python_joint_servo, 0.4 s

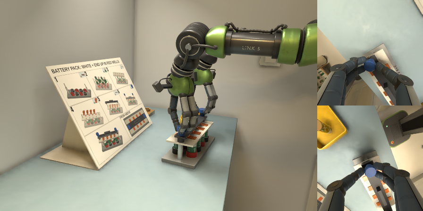R joints -19 31 59 -20 -69 -135, 650 -45 113, -17 7 -98, -91 36 18, 20, tips 0 -21 146, 12 16 147, -12 17 147. L joints -3 31 60 20 -69 136, 671 169 113, -13 13 -98, 71 -68 -18, 20, tips 0 21 146, 12 -17 147, -12 -16 147. Torso joints 840. Base. Camera 518 837 348, 31 -92 -25, -94 -33 4
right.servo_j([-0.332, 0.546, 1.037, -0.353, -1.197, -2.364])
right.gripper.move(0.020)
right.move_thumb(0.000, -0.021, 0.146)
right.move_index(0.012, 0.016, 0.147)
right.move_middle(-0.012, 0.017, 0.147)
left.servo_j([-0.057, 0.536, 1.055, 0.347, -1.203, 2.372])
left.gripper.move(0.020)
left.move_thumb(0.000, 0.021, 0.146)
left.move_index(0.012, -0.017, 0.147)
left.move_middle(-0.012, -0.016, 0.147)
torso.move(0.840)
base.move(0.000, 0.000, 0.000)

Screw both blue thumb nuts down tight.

right.servo_j([-0.350, 0.665, 0.829, -0.504, -1.651, -1.274])
right.gripper.move(0.003)
right.move_thumb(0.000, -0.008, 0.142)
right.move_index(0.012, 0.011, 0.145)
right.move_middle(-0.012, 0.011, 0.144)
left.servo_j([-0.039, 0.646, 0.864, 0.504, -1.657, 1.284])
left.gripper.move(0.003)
left.move_thumb(0.000, 0.009, 0.142)
left.move_index(0.012, -0.010, 0.144)
left.move_middle(-0.012, -0.011, 0.145)
